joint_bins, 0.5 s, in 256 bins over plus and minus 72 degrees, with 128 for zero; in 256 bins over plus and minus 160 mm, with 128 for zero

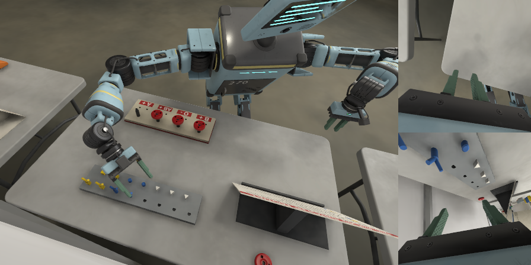R joints 112 83 -84 81 -46 52 -62, 572 -515 146, 58 52 -62, -67 75 0, 80. L joints 144 65 -101 126 -79 92 -140, 416 291 172, 1 1 -100, -34 -94 -1, 30. Torso joints 319. Base. Camera 863 -385 788, -60 13 -79, 14 99 6

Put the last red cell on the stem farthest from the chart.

128 128 128 128 128 128 128 185 128 128 128 128 128 128 128 69 128 142 160 150
